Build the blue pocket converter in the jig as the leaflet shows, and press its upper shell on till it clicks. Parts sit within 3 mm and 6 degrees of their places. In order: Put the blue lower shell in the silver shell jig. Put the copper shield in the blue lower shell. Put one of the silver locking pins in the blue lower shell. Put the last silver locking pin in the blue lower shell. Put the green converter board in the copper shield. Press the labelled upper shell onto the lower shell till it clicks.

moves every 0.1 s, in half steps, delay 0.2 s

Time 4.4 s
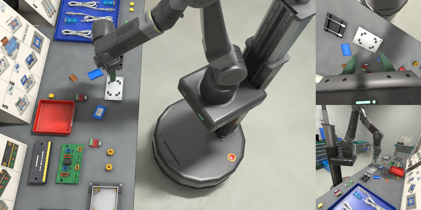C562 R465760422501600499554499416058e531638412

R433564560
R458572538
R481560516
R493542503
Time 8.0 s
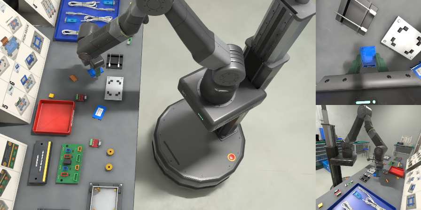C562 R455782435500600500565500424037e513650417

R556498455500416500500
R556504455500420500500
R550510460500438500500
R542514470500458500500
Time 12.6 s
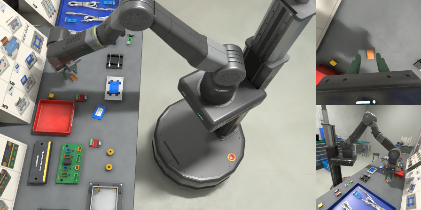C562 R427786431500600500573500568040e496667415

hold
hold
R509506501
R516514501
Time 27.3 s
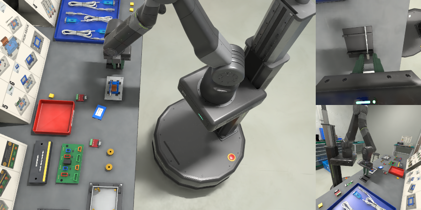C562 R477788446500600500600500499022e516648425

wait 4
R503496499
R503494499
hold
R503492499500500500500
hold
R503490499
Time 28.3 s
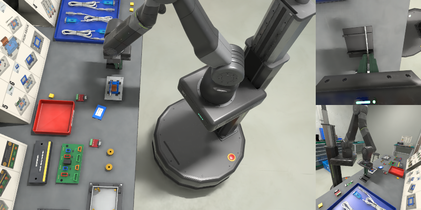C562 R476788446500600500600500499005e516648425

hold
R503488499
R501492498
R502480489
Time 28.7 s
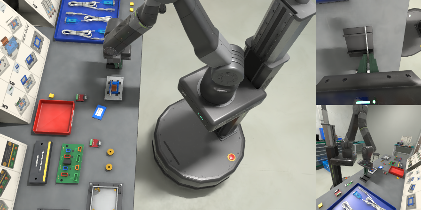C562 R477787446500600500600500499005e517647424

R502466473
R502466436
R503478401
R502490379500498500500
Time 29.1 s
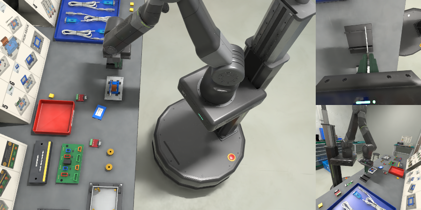C562 R476782442500600500600500499005e521643420

R502498379
R501506400
R503512427
R501516456
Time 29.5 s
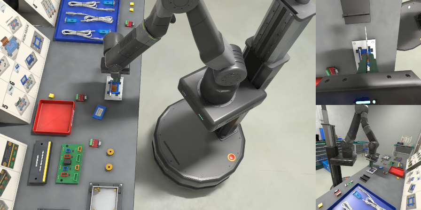C562 R477780418500600501600500499005e524642407

R501516475
R502512489
R502508497
R503504499
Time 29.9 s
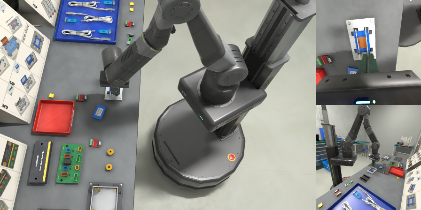C562 R477783409500600500600500499005e522644402

hold
hold
R503504499
R501510498
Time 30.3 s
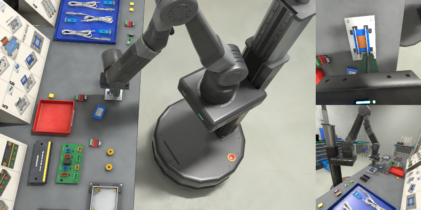C562 R477784409500600500600500499005e521645402

R500512500
R502508501
hold
R503500499
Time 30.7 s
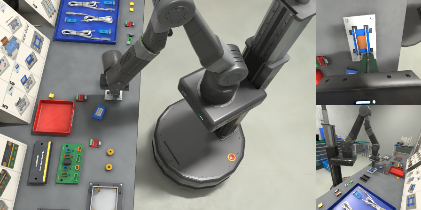C562 R477787409500600500600500499005e519646402

hold
hold
R503500499497500501515
R502500501499500502509
R502500501500500500500
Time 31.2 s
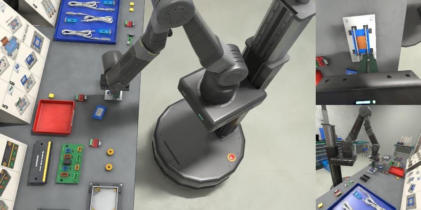C562 R477787409500600500600500499005e519646402

hold
hold
hold
R503494499
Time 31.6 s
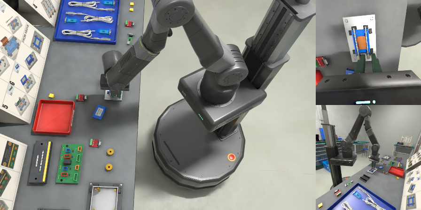C562 R477787409500600500600500499014e519646402

R503478499
R502464504500500500518
R505464526
R509474557
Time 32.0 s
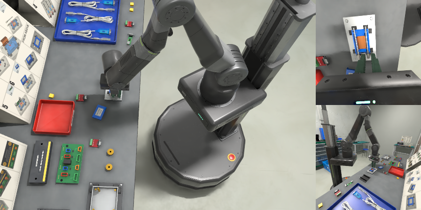C562 R477784409500600500600500499014e522644403

R513486593500502500500
R517494616500506500500
R518498626500510500500
R519500629500512500500
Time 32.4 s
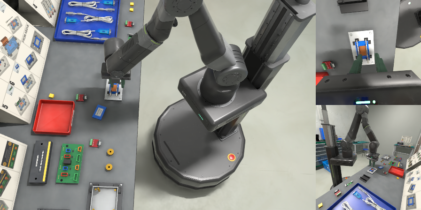C562 R478780423500600500600500498032e525641413

R518500631502512501500
R518500631502512501500
R519500629503510499500
R518500626503510499500
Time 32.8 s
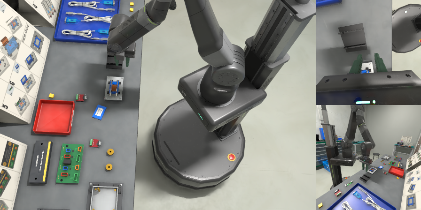C562 R482780451500600499599500490032e524642429

R516504608503508499500
R513510586502506501500
R508514559
R506516536
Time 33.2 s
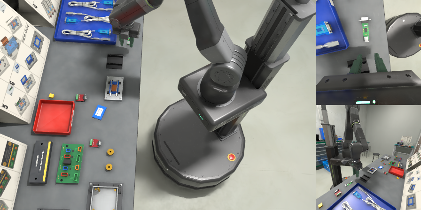C562 R485780476500600500599500483032e524645442

R503514518
R502512508
R501508503
R502506501
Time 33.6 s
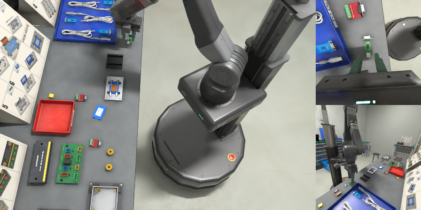C562 R486784483500600500598500483032e522648447

hold
hold
hold
hold
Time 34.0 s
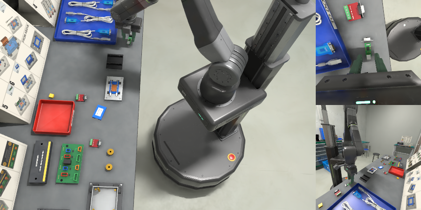C562 R486785483500600500598500483032e522649447

hold
R499500497
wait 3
R500508496
R501518494
R501518494
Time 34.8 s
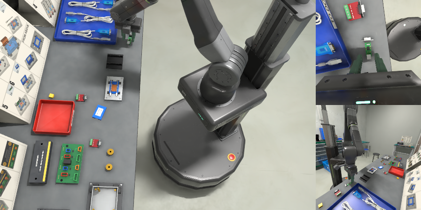C562 R486785483500600500598500483032e521649447

R502512497500500500468
R501506498
hold
hold
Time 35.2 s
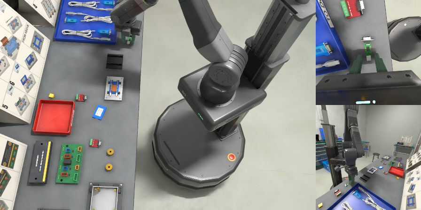C562 R486789482500600500598500482032e519651448

hold
hold
R501496498
R501478498
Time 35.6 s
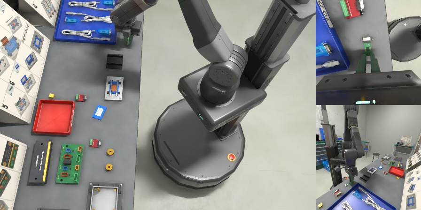C562 R486789482500600500598500482011e519651448

R501458491
R496446465500498500500
R489448430
R482466400500494500500
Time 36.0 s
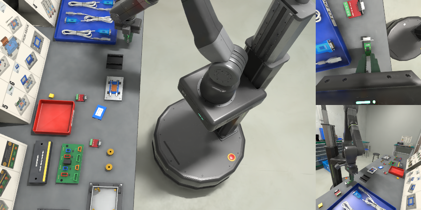C562 R485782479500600500599500483011e523646444

R480486384500490500500
R478498379498488499500
R478500376498488499500
R478500376499488502500
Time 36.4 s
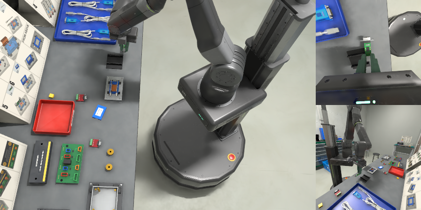C562 R481777456500600501599500489011e525642429

R480500377499488502500
R479500381497490501500
R479504389498492499500
R485508411
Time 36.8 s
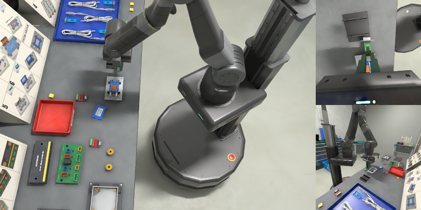C562 R476777430500600500600500497011e525641415

R489512437
R493514463
R496514479
R499510490
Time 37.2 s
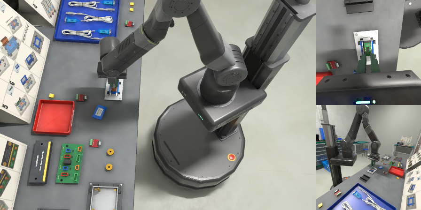C562 R474780416501600500600499499011e523643407

R500508496
hold
hold
hold
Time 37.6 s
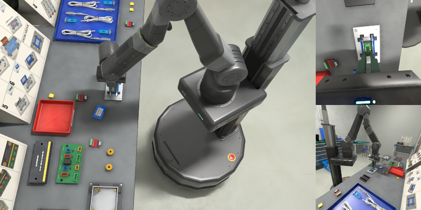C562 R473782414501600500600499499011e521644406

hold
hold
R503498502
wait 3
R503504499500498500500
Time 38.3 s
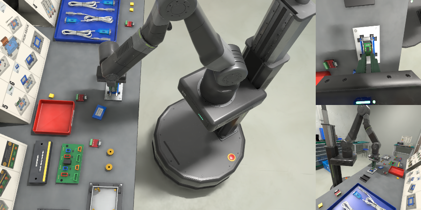C562 R474782415500600500600500499011e521644406

R503508499
R503510499
R503510499
R503510499
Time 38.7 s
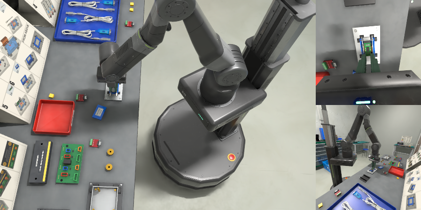C562 R474783415501600500600499500011e520645406

R502508501
hold
hold
R503500499502500501515
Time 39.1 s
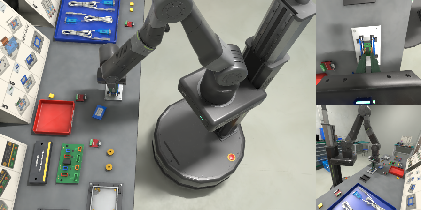C562 R474785414501600500600499500011e519646406

R503500499502500501508
hold
hold
hold
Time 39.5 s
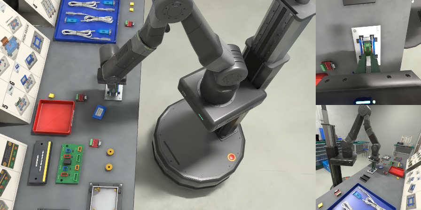C562 R474785414500600500600500500021e519646405

hold
R500496500
R500486500
R499474497499500502539
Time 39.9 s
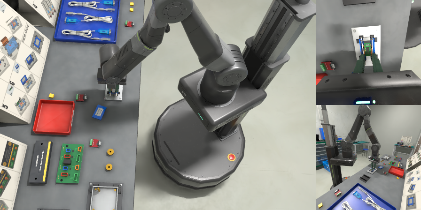C562 R474785414500600501600500500019e519646405

R488472478499502502500
R471478456500506500500
R453488436500522500500
R448498428500538500500
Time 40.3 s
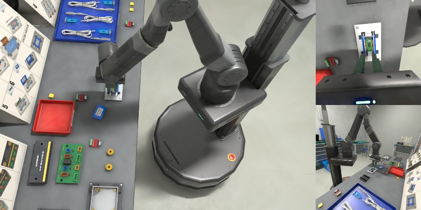C562 R470780410500600500600500498038e521644404

R456506435500538500500
R467510451500530500500
R478512467498518499500
R487514480497508501500
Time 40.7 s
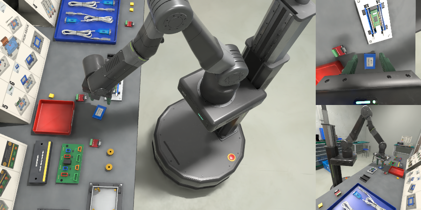C562 R461781397500600501596500473058e517649397

R493514489
R497510493
R499508497
hold
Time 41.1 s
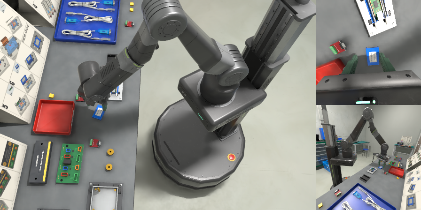C562 R458784393500600500595500470058e514651395

R502502501
hold
hold
hold
R510494492
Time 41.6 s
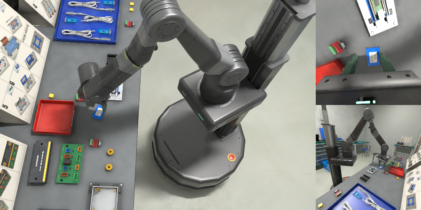C562 R458785393500600500595500470058e514652394

R515492483
R515494483502498501500
R510500487
R505502491
R504504498
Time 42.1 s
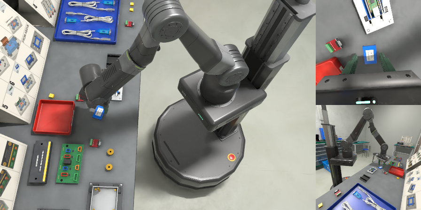C562 R460784391500600500596500471058e516651393

hold
hold
hold
R502510501
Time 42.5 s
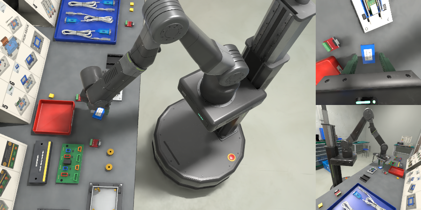C562 R461785390500600500596500471058e516651392

R500522500
R501522498
R503514499500500500460
R503506502500500500460
R502500501500500500460
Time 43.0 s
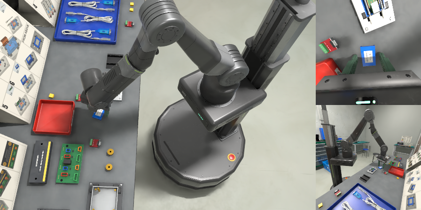C562 R461789390500600500596500471058e513654391

hold
R501498498500500500460
hold
R502496501
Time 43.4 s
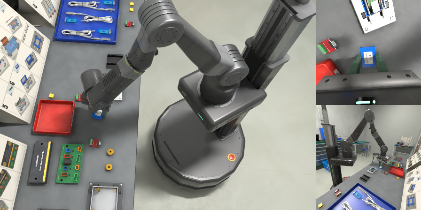C562 R461789390500600500596500471037e513654391

R502476501
R505456508500498500500
R518446535500488500500
R532450569500478500500
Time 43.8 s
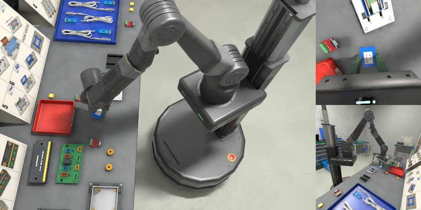C562 R461785390500600500596500471037e516651393

R544468593500470500500
R549488600500466500500
R541502586500472500500
R530506566500482500500
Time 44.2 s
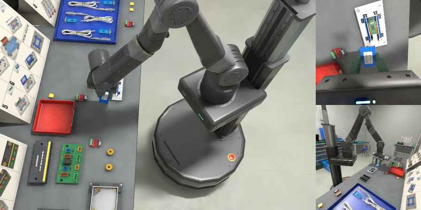C562 R469778408500600500600500491037e522644403

R520510543
R515510526
R509508512
R504506505
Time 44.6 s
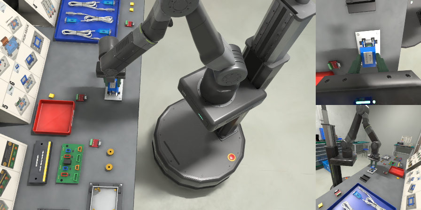C562 R473780418500600499600500499037e522643409

R502504501
hold
hold
hold
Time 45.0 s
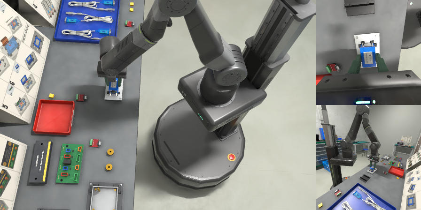C562 R474781419500600500600500499037e522644409

R502504501
R503510502
R504512500500498500500
R503510499
R501510498
R502508501
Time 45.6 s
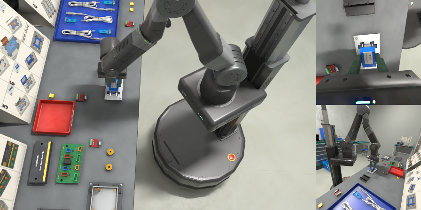C562 R474783419500600500600500500037e520645409

R502504501
hold
hold
R503506499
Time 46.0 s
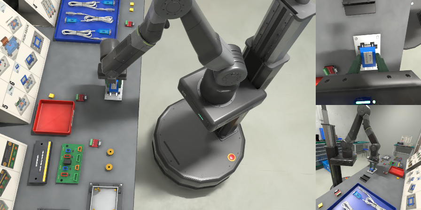C562 R474785419500600500600500500037e519646409

R503510499
R503514499
R503516499500500500500
R503518499
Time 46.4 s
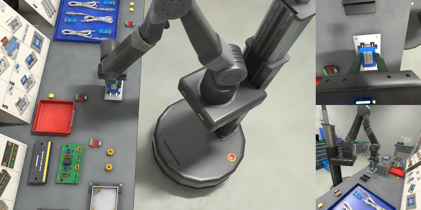C562 R474785419500600500600500500037e518646408

R503516499
R502508501
R502500501
R503496499
R503494499
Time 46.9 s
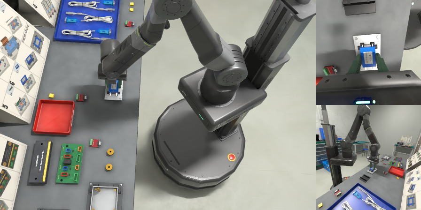C562 R474785419500600500600500500037e519646409

hold
R502496501
hold
hold
